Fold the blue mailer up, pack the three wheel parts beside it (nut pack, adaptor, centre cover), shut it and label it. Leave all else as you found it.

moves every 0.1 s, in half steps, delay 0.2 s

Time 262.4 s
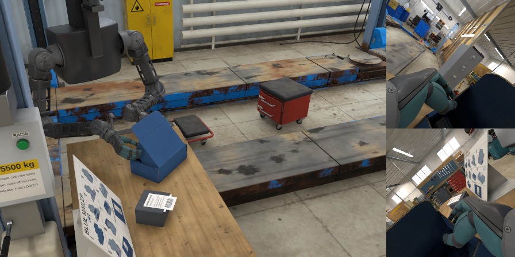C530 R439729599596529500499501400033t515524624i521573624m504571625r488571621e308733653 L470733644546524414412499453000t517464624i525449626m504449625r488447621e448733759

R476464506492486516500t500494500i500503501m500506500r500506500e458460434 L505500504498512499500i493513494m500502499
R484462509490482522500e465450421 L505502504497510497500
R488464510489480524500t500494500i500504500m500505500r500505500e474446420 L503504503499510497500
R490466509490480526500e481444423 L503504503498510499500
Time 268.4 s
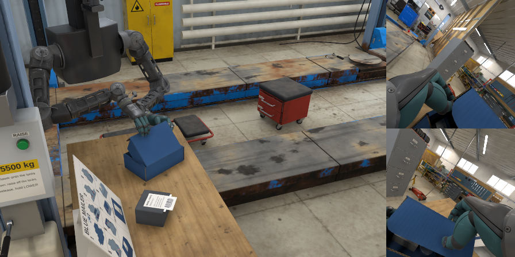C530 R445722621524594477561467428051t515515624i521580625m504582625r488583621e338695608 L471733644533520408406500466000t513466624i517451625m504450624r488447621e454730766

R503488497528498527500t500491500i500503500m500503500r500503500
R501488498526498527500t501493499 Lt503487496i502510496m500501500
R500492500517498517500 Lt501496499i501503499m500501500
R499498502506500507500t500498499 Lt500501500i500499500m500499500r500499500
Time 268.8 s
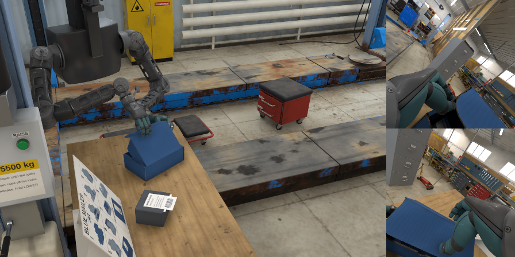C530 R445720621505600495565493424067t515504625i521586626m504586625r488586621e344692608 L471733644533520408406500466000t513466624i517451625m504450624r488447621e454730766

Rt500501500 Lt500503500i499497500m500497500r500496500
Lt500505500i498495500m500494500r500494500
Rt500503501 Lt501508500i500486501m500490501r500491500
L502500501t502505499i501489500m500492500r500492501
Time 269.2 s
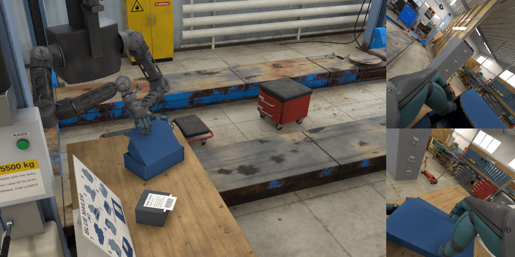C530 R445720621502600498565497424068t515503624i521586626m504586625r488587621e345692608 L471734644533521408406500467006t513469625i517448625m504448624r488444621e454730767

Rt500504500 L502500501t502500500i503491500m500491501r499494501
Rt500504500
Rt500505500 Li503498501
Lr500499500
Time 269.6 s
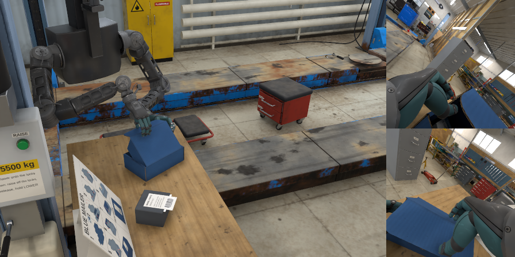C530 R445720622502600498565497424067t515504624i521586626m504586625r488587621e345692608 L471734645532521408406500467021t515472624i519436625m504437625r487436622e454730767

Rt500505500
hold
L502500501
Rt500504500 L501500503
L501500503
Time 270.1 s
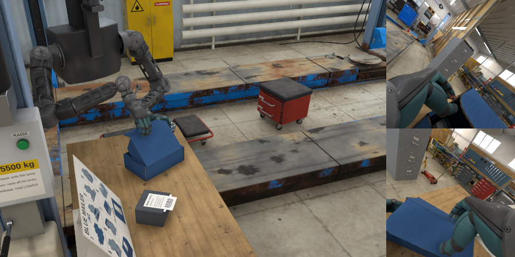C530 R445720622502600498565497424064t515507624i521586626m504586625r488587621e345692608 L471734645532521408406500467021t515471625i521435626m504436625r487435622e454730767

L501500504
L496498524
L492496550t500501499i500498499m500498500r500498500e511486546
L505498574t500500499e522472568
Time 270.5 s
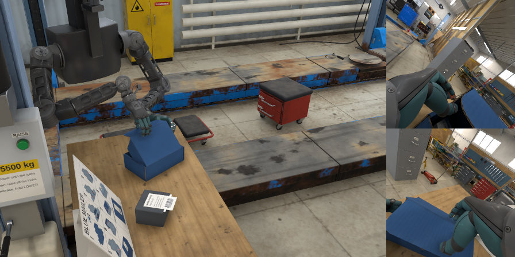C530 R445720621502600498565497424063t515508624i521586626m504586625r488587621e345692608 L471734646532521408406500467021t515472625i521435626m504436625r487435622e454729769

L521498582t500501499i500496500m500496500r500496500
Rt500501501 L531498567505506498500e524460575
Rt501500501 L534496540513512494500t500505500i500495500m500495500r500495500e520462561
L533494508523520489500
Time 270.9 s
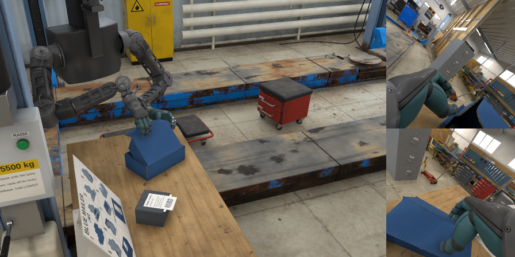C530 R445720622503600498565497424062t514510624i521586626m504586625r488587621e345692608 L473733661532521408405500467026t515474624i521433625m504433625r487432622e459722785

Rt501499500 L530492481531528486500t500505500i500495500m500495500r500495500
Rt501498500 L532492465533530485500
L530492458533530485500t500506500i500495500m500495500r500495500
Rt501498499 L528492457535532487500m500496500
